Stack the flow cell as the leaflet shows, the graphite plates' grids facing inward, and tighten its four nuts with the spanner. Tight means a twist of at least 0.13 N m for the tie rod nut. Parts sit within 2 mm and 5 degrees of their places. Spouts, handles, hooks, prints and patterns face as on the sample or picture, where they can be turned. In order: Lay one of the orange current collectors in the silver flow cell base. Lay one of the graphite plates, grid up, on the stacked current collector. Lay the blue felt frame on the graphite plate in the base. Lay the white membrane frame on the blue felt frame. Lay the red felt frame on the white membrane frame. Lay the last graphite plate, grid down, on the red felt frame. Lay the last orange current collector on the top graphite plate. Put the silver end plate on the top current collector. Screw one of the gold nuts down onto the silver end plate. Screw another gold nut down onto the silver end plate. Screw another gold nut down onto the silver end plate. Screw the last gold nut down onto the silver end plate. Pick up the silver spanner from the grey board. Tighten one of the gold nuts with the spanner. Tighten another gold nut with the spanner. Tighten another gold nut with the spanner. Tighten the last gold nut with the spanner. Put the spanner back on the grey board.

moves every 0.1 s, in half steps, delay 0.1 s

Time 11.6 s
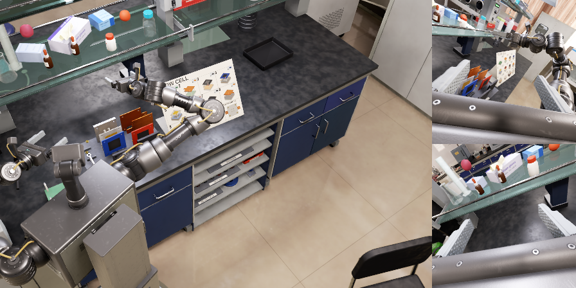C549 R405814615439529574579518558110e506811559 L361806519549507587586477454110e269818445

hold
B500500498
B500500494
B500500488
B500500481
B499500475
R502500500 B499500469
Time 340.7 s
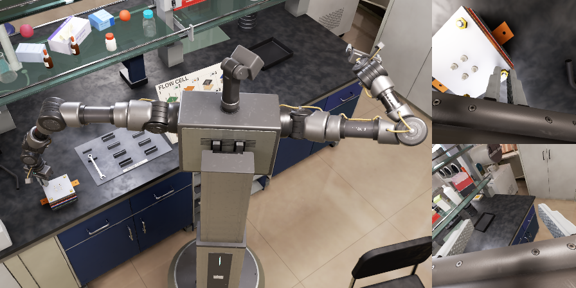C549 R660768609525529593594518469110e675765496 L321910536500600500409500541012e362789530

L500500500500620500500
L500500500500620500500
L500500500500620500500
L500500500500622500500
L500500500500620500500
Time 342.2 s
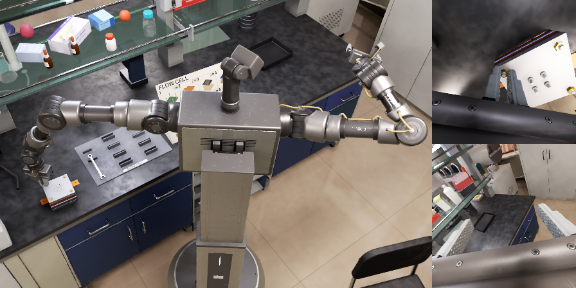C549 R660768609525529592594518469110e675765496 L321910536500600500596500471013e362789532

L500500500502614500509
L500500500500576500500
L500500500500534500500
hold
hold
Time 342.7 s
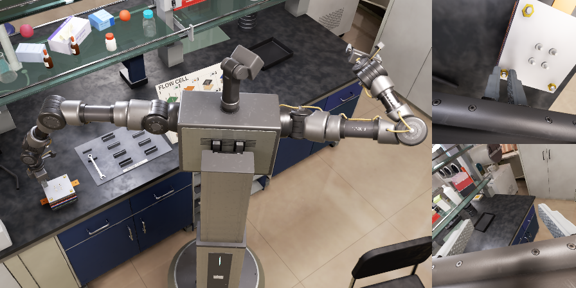C549 R660768609525529592594518469110e675765496 L321910536500600500559500419013e362789532

L500500500500500500500
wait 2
L500500500500498500510
L500500500500490500509
L500500500500454500500
L500498500500414500500
L500496500500390500500
L500494500500382500500
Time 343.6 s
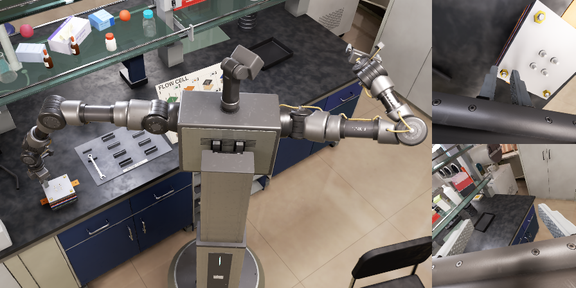C549 R660768609525529592594518469110e675765496 L321910536500600500579500438022e362789532

L500494500500382500500
L500494500500382500500
L500494500500382500500
L500494500500382500500e498496490
L500496500500382500500
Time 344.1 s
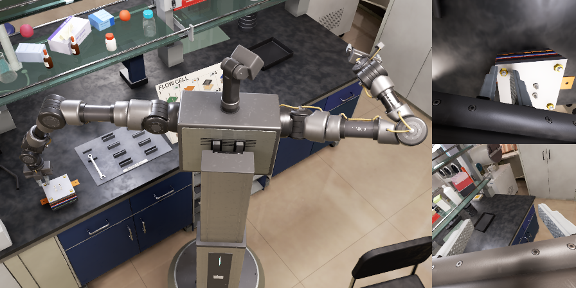C549 R660768609525529592594518469110e675765496 L321908536500600500595500532022e362788532

L500496502500380500500
L502496498498382500500
L500494498500382500500
L500496500500382500500
L500494500500380500500
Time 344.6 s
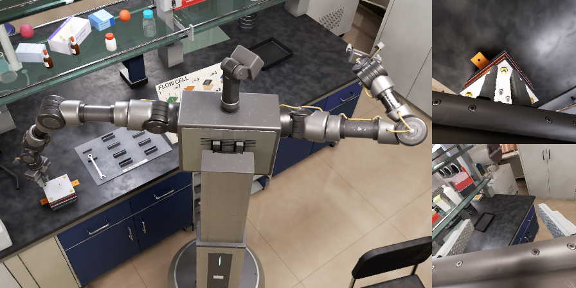C549 R660768609525529592594518469110e675765496 L321907536500600500526500597022e362787530

L502496500500380500500
L500494500500382500500
L500496500500382500500
L498494502500386500500
L500494500500410500500
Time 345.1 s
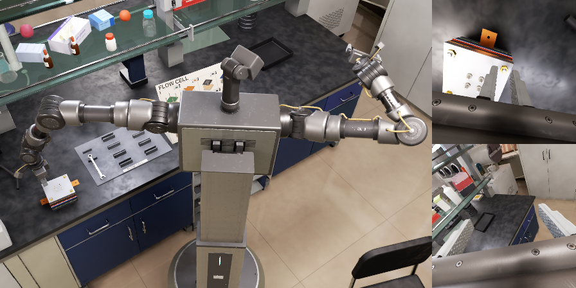C549 R660768609525529592594518469110e675765496 L321906536500600500433500574022e362786529

L504492501500436500500
L527486515500452500500
L555480532500456500500e502464481
L581484547500458500500e503464477
L597494554500456498500
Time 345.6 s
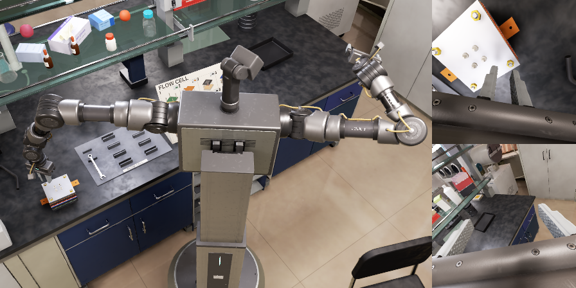C549 R660768609525529592594518469110e675765496 L325904539500600500403500525022e363782527

L601504557500458498500
L600512559500456498500
L597520558500456500500
L597526556500456500500
L599528555500458500500
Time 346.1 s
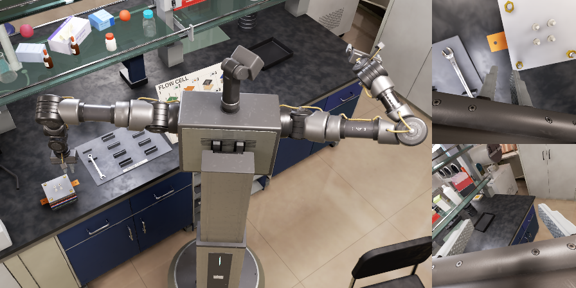C549 R661768609525529592594518469110e675765496 L349905552500600500401500488022e363780525

L597528554500458498500
L590530553500456498500
L579532545500456500500
L549536529500464500500
L523536512500474500500
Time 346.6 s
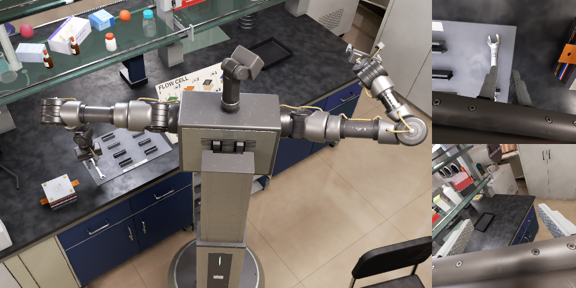C549 R661768609525529592594518469110e675765496 L371912565500600500411500454022e362790532

L504524501500486500500
hold
hold
L500500500
hold
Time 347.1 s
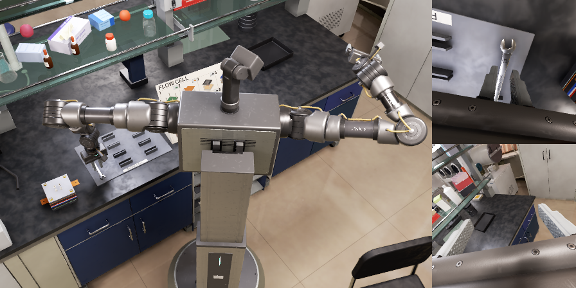C549 R660768609525529592594518469110e675765496 L374917567500600500418500443022e363794535

L498506502504500501500
L497516505509500506500
L495526505512500508500
L497528505509500506500
L498526502507500505500
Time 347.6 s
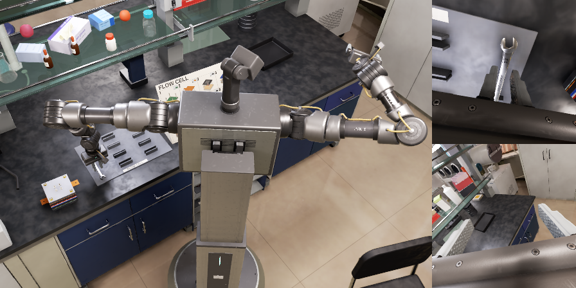C549 R660768609525529592594518469110e675765496 L373919567497600504418500443022e363796536

L498524502
L500520502
hold
L500502500
hold
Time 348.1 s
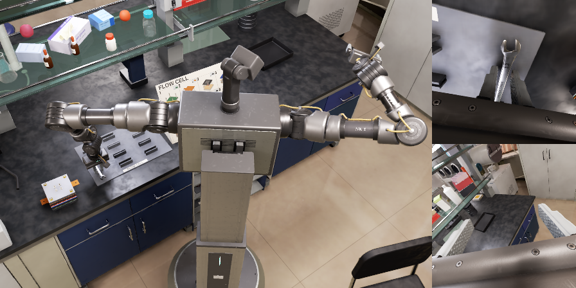C549 R660768609525529592594518469110e675765496 L373925568495600508418500443022e363799537

L500498498500500500478
hold
L500500500
hold
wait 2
L500482500
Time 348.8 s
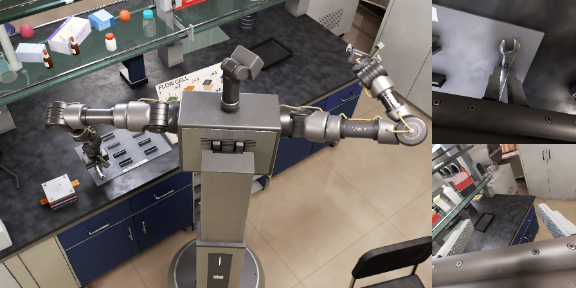C549 R660768609525529592594518469110e675765496 L373924568495600508418500443013e363799537

L498462500
L485440495
L467434490
L437440480500498500500
L413452475498498498500
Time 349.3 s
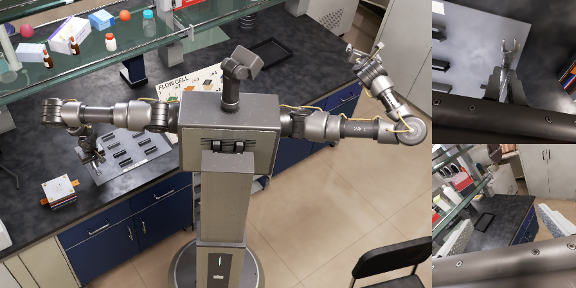C549 R660768609525529592594518469110e675765496 L369913567494600508418500443013e363791533

L396462468
L394464468498498500500
L393466466e502476477
L393466466
L393476466
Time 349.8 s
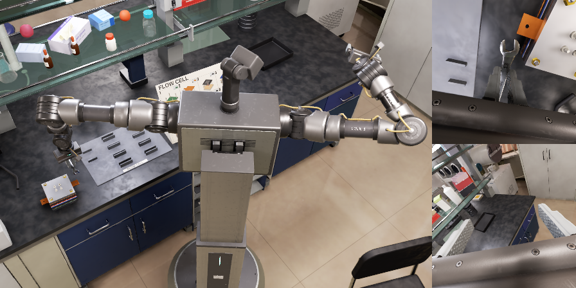C549 R660768609525529592594518469110e675765496 L344904559495600506418499442013e363781527

L391488467498498500500
L389500467
L390506469498498502500
L402512471498498502500
L420516477
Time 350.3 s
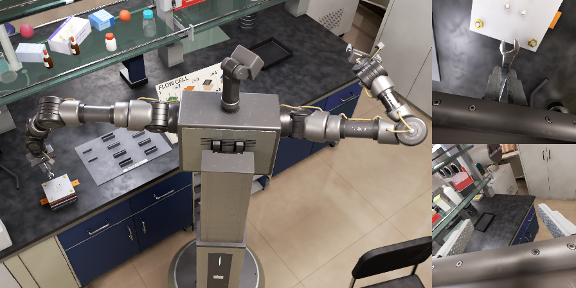C549 R660768609525529593594518470110e675765496 L318903551495600505419499441013e362785528

L450524484
L478528490
L500522492
L509510492
hold
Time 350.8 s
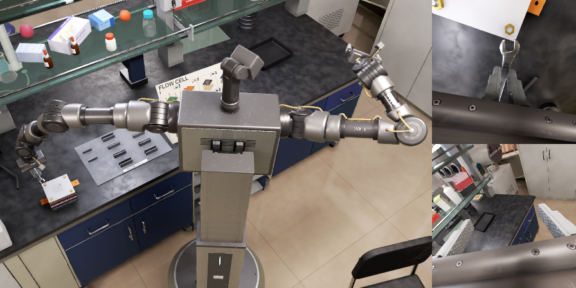C549 R660768609525529592594518469110e675765496 L310908548494600505420498441013e363795533

L504500497
hold
hold
hold
L504500499500502500500
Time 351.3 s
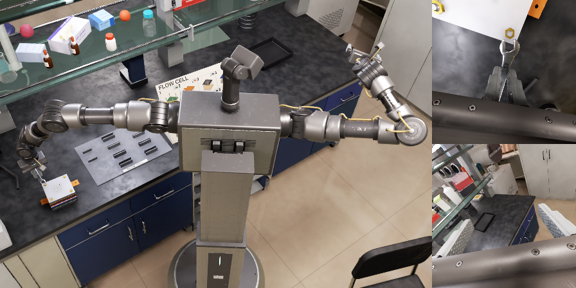C549 R660768609525529592594518469110e675765496 L310908547494600505420498441013e363795533

L507502496500504500500
L509502494
L509502492500502500500
L509502492
L513502491
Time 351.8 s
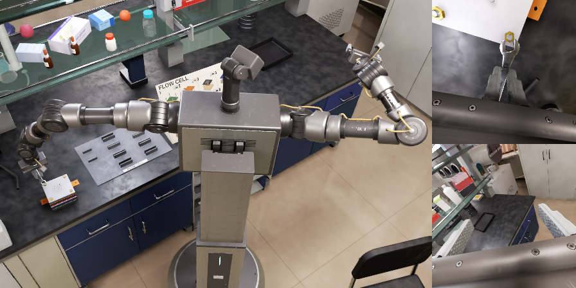C549 R660768609525529592594518469110e675765496 L312909546494600505418498442013e363794532

hold
hold
hold
L504500497
L507500496500502500500
L510500498500510500500
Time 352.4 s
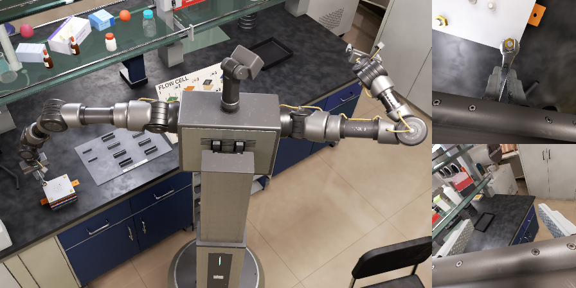C549 R660768609525529592594518469110e675765496 L313909545495600504418498442013e363793532

L509500502500518500500
L509500506500528500500
L511500506500536500500
L514500507500540500500
L515500505500540500500
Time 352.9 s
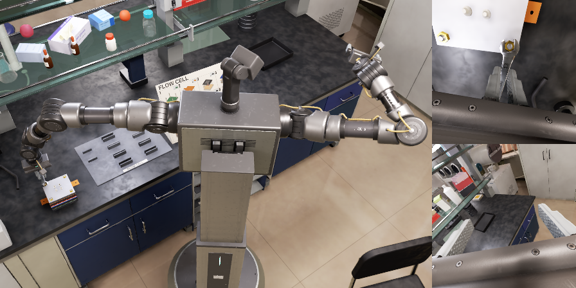C549 R660768609525529592594518469110e675765496 L316909546496600505408498460013e362792531

L515500505500540500500
L515500505500540500500
L517500503500542500500
L517500503500542500500
L516500501500542500500
